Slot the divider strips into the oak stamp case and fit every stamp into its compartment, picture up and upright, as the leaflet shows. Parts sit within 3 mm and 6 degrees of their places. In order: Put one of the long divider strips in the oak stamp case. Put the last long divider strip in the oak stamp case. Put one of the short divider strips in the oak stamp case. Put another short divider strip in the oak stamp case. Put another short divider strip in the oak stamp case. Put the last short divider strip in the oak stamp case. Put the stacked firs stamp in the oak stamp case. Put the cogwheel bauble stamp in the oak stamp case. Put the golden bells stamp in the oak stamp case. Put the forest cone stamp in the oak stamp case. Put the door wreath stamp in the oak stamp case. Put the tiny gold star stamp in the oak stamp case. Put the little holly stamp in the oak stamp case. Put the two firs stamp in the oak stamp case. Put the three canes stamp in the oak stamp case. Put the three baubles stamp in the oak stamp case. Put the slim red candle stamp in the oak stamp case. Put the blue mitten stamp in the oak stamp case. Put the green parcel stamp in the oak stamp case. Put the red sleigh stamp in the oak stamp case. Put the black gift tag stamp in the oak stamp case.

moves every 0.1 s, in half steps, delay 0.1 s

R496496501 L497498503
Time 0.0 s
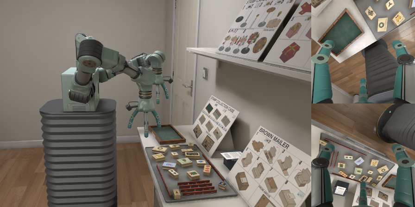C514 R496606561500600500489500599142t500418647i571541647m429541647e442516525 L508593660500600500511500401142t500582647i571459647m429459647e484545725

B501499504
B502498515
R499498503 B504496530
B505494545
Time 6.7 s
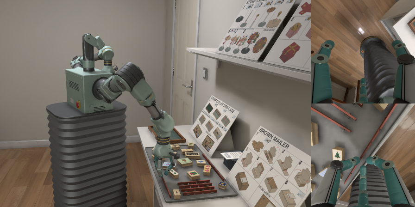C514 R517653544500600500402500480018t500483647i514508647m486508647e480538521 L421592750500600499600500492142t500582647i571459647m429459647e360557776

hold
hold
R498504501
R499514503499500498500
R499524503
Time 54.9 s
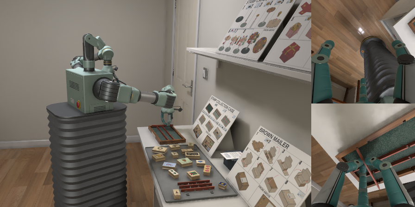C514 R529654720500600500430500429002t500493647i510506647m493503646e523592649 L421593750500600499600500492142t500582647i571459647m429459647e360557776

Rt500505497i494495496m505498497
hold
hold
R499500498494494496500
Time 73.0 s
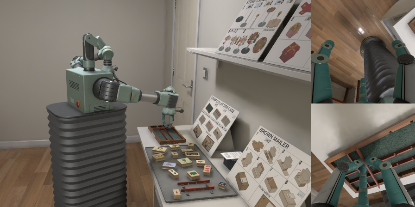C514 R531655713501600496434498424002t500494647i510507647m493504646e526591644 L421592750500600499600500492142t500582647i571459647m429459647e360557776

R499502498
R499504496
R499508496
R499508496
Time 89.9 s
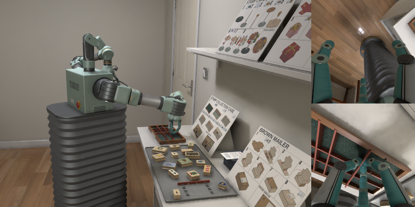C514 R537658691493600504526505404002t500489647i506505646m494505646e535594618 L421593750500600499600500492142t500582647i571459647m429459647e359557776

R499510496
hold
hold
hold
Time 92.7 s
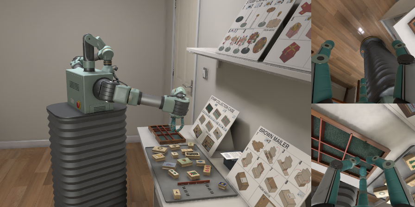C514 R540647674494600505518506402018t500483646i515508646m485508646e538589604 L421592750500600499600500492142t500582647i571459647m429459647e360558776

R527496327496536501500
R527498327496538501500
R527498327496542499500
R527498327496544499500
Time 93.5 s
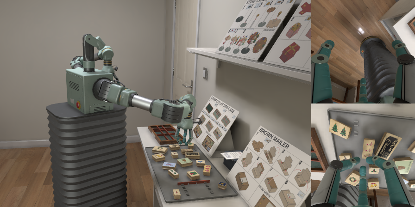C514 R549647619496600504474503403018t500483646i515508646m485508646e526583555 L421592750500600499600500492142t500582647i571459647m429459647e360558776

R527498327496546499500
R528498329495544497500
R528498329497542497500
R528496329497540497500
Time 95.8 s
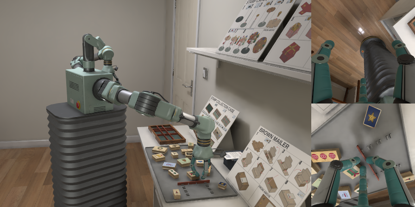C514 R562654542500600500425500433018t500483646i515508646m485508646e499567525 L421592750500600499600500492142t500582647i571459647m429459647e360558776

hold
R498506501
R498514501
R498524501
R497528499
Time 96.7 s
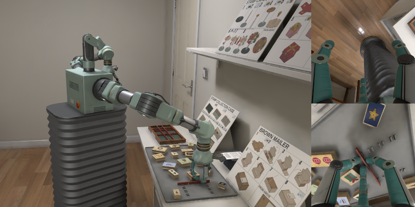C514 R562660542500600500425500433018t500483646i515508646m486509646e501569526 L421592750500600499600500492142t500582647i571459647m429459647e360558776

R497504503
hold
hold
Rm499500501
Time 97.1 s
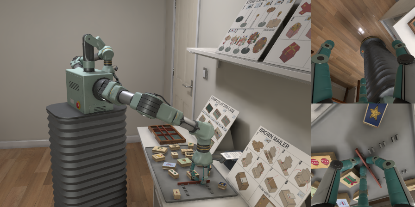C514 R562661542500600500425500433018t500483646i515508646m486508646e501569526 L421592750500600499600500492142t500582647i571459647m429459647e360558776

Rt500505500i496498500m503498500
Rm504498500
Rt500505500m505497500
Rt500505500i496498500m504498500
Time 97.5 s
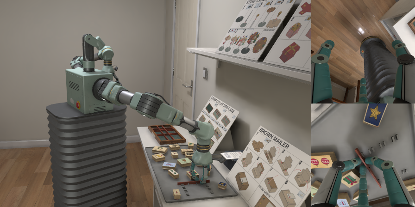C514 R562661542500600500425500433011t500487647i512507646m488507647e501569526 L421592750500600499600500492142t500582647i571459647m429459647e360558776

Rt500505500i496498500m504498500
Rt500505500i500501500m505497500
Rt500505500m505497500
Rt500501499i498499499
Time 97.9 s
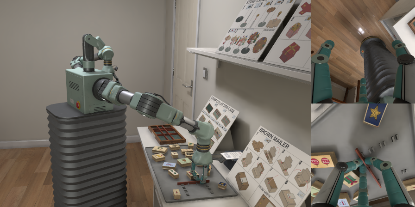C514 R562661542500600500425500433005t500492647i512507647m492504647e501569526 L421592750500600499600500492142t500582647i571459647m429459647e360558776

Rt500503498i493495497m504498497
Rt500507496i489492494m508496494
R498490501t500507496i490493495m508496494
R498476501
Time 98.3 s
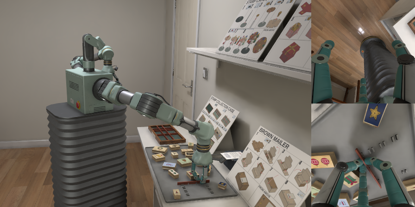C514 R562661542500600500425500433002t500493647i511506647m493503646e501569526 L421592750500600499600500492142t500582647i571459647m429459647e360558776

R496452508
R493428523
R487420555
R481426597
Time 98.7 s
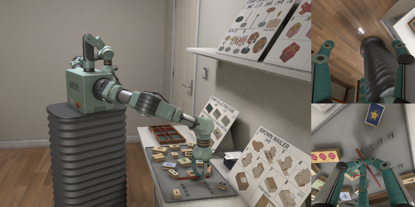C514 R561654544500600500425500433002t500493646i510506647m494503646e500567525 L421592750500600500600500492142t500582647i571459647m429459647e360558776

R476446630
R473468654
R472484663500498500500
R471494668
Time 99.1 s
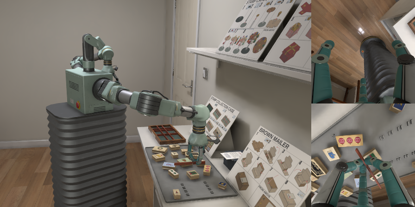C514 R558646564500600500425500433002t500493646i510506647m494503646e501567526 L421592750500600500600500492142t500582647i571459647m429459647e360558776

R469496666
R469496666502498499500e573552567
R469496666502496499500e578552582
R471496668
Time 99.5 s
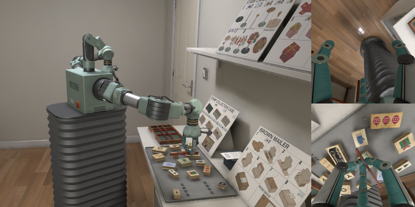C514 R554646590500600500426500433002t500493646i510506647m494503646e510574534 L421592750500600500600500492142t500582647i571459647m429459647e360558776

R469496668501496502500
R469498668501496502500
R469496668
R469496666500496500500
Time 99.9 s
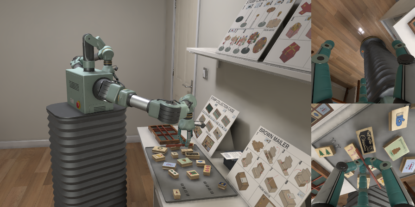C514 R550646617500600500428500431002t500493646i510506647m494503646e523582549 L421592750500600499600500492142t500582647i571459647m429459647e360558776

R469496666
R469496666
R471498666502498499500
R471498666
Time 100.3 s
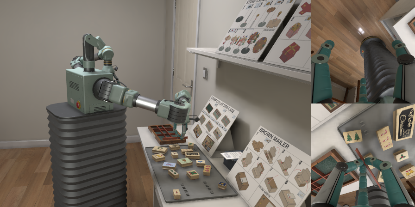C514 R545645644500600500429500430002t500493646i510506647m494503646e533588571 L421592750500600499600500492142t500582647i571459647m429459647e360557776

R471500659502496499500
R474504650
R475512628
R480522606
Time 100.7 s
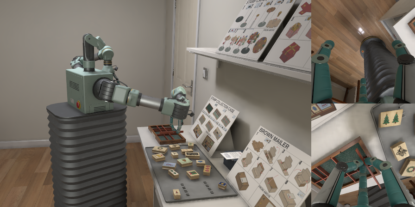C514 R541646669499600500430500429002t500493646i510506647m494503646e537591596 L421592750500600499600500492142t500582647i571459647m429459647e360557776

R485528576
R490532546
R495528523
R498522507
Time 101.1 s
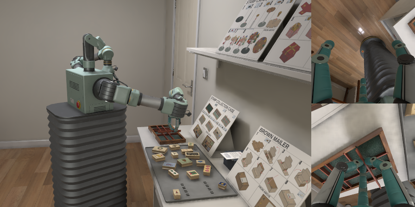C514 R539651682500600500430500428002t500493646i510506647m494503646e536594610 L421593750500600499600500492142t500582647i571459647m429459647e360558776

R500514500
R499510498
hold
hold
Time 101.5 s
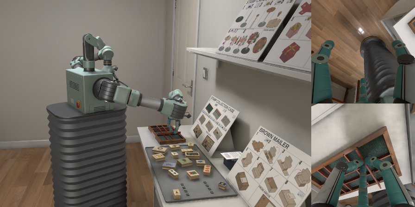C514 R539654682500600501430500428002t500493646i510506647m494503646e536596611 L421592750500600499600500492142t500582647i571459647m429459647e359558776

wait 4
R500498494
hold
hold
hold
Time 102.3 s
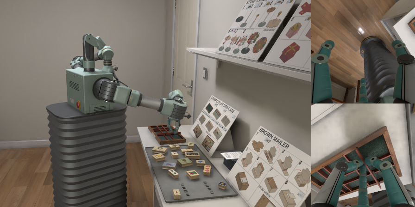C514 R539654682500600501430500428002t500493646i510506647m494503646e536596611 L421593750500600499600500492142t500582647i571459647m429459647e360558776

hold
R499502498492498496500
R498504501488496496500
R496506501487496494500
R496506501
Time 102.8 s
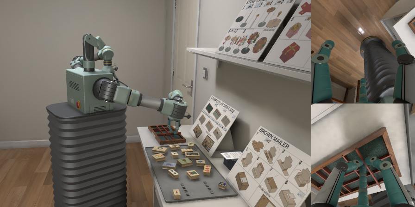C514 R539654682501600498431499428002t500493646i510506647m494503646e536595612 L421592750500600499600500492142t500582647i571459647m429459647e360558776

R499504498495498497500
hold
hold
hold
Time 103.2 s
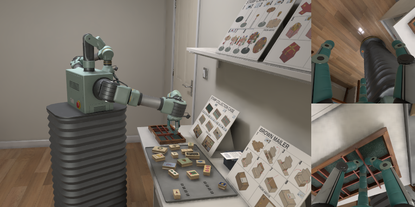C514 R539656682503600494432497427002t500493646i510506647m494503646e535595615 L421593750500600499600500492142t500582647i571459647m429459647e360558776

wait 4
R499500498
R499502498
R499506498
R499508496
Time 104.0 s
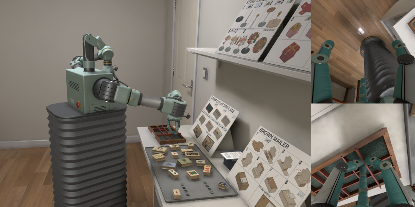C514 R539656682503600494432497427002t500493646i510506647m494503646e535595615 L421592750500600499600500492142t500582647i571459647m429459647e360558776

R499510496
R499510496
R499510496
R499496498
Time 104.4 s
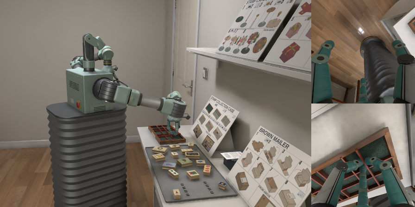C514 R539657682503600494432497427002t500493646i510506647m493503646e535596615 L420593750500600499600500492142t500582647i571459647m429459647e360558776

hold
hold
R499494496
hold
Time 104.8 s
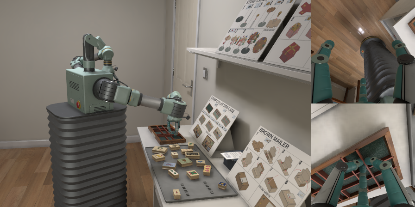C514 R539657682503600494432497427002t500493646i510506647m493503646e535596615 L421593750500600499600500492142t500582647i571459647m429459647e360558776

hold
hold
R500500494
R499502492
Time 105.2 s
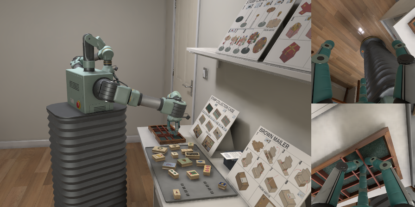C514 R539657682503600494432497427002t500493646i510506647m493503646e535596615 L421593750500600499600500492142t500582647i571459647m429459647e360558776

R497504492
R496504495
R495506497
R497502499
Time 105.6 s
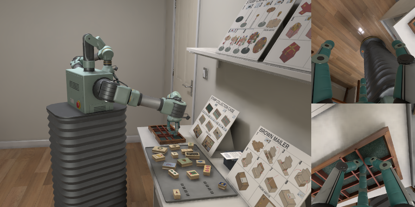C514 R539658682503600494432497427002t500493646i510506647m493503646e535596615 L420593750500600499600500493142t500582647i571459647m429459647e359558776

R498500501
R501500502
R503500501
R504500499
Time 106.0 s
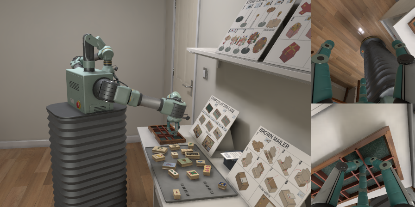C514 R538658682503600494432497427002t500493646i510506647m493503646e535596615 L421592750500600499600500492142t500582647i571459647m429459647e360557776

R504500494
R504500492
R501502491t500506498
R499502492
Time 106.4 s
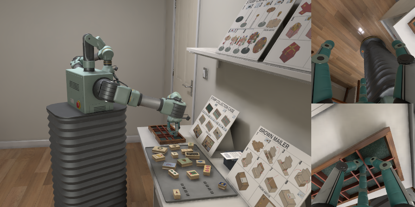C514 R539659682503600494432497427002t500493646i510506647m493503646e535596615 L421593750500600499600500492142t500582647i571459647m429459647e360558776

R498504494
R499504496
hold
hold
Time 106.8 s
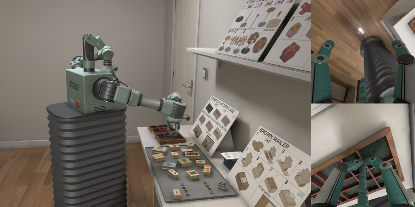C514 R539659682503600494432497427002t500493647i510506647m493503646e535597615 L420593750500600499600500493142t500582647i571459647m429459647e360557776

hold
R499502496t500504498i494496496m505498497
Rt500501499i499499499m501499499
Rt500499500i501500500m499500500
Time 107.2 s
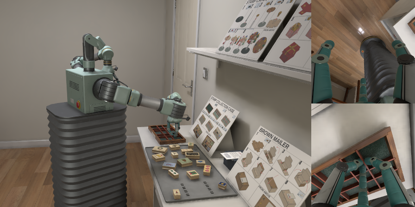C514 R539659682503600494432498427002t500493647i510506647m493503646e535597615 L420593750500600499600500492142t500582647i571459647m429459647e360557776

R499500496t500497500i502501500m498501500
R499496496t500496500i503502500m497502500
R499494496t500493500i504502500m496503500
R499486496t500493500i502501500m495504501
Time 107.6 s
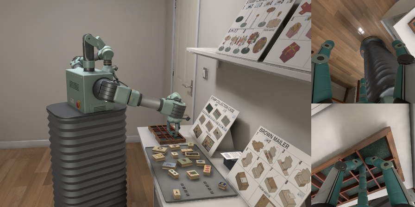C514 R539659682503600494432497427007t500489646i513507647m492503645e535597615 L421593750500600499600500492142t500582647i571459647m429459647e360558776

R499480496t500496500i499500499m495505501
Rt500499500i498499500m495505502
R499486498t500501500m497503501
Rm500500501
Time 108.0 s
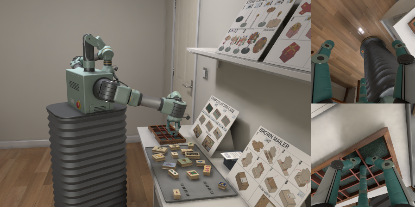C514 R539657682503600494432497427015t500484646i513508647m486508647e535596615 L421592750500600499600500492142t500582647i571459647m429459647e360558776

R499496498m501499500
hold
hold
R499484496t500492501i507504500m493504500
R499470490t500487500i512507500m489507500
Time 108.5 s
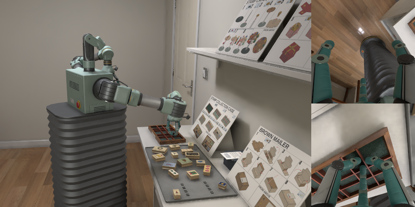C514 R539657682503600494432497427014t500485646i513507647m487508647e535595615 L421593750500600499600500492142t500582647i571459647m429459647e360558776

R498452467m490506500
R496446436500498500500
R495450396500496500500
R493464363501494502500t500499500
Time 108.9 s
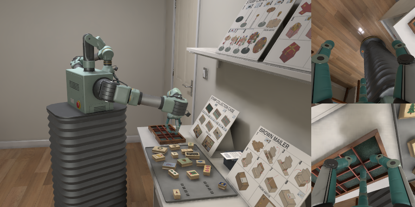C514 R538650677503600494432498426039t500473646i524514647m476514647e537592611 L421593751500600499600500492142t500582647i571459647m429459647e360558776

R490478343501494502500
R490488335501492502500
R488494331501492502500
R488498331501492502500
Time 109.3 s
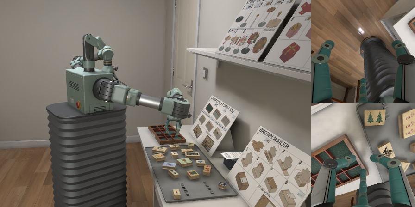C514 R537647653503600495435498424041t500472646i525514647m476514647e537588589 L421592750500600499600500492142t500582647i571459647m429459647e359558776

R488498331503490503500
R488498331503490503500
R488496331503490503500
R488496331501490502500
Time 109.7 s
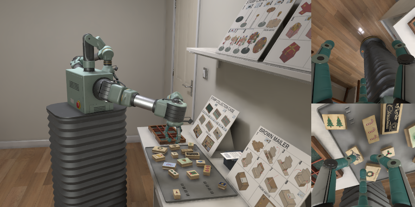C514 R536647626502600497439498421041t500472646i525514647m476514647e530585561 L421592750500600499600500492142t500582647i571459647m429459647e360558776

R488496331501490502500
R489496333503490501500
R489496333503490501500
R489496333503490501500
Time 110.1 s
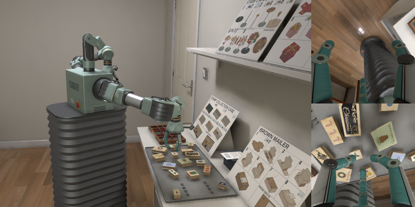C514 R534647600501600498444499417041t500472646i525514647m476514647e514576538 L421592750500600499600500492142t500582647i571459647m429459647e360558776

R489496333503490501500
R490498335501492502500
R489502346501494502500
R490508360500494500500
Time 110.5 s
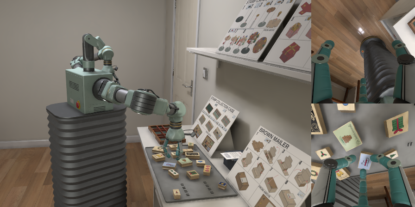C514 R533647573500600499448499415041t500472646i525514647m476514647e495564522 L421592750500600499600500492142t500582647i571459647m429459647e360558776

R491518383e434470471
R494526405
R496530436500498500500
R496530461
